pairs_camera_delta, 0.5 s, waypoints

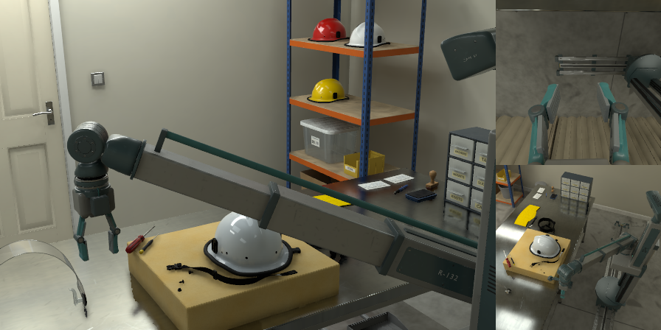R -305 173 1272, 2 95 30, 85 -17 50, 50. Camera 937, -2 -95 -30

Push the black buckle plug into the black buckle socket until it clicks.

position x=+39 y=+0 z=+192 rotation rx=-0.5 ry=-26.6 rz=-8.7 grip=-2
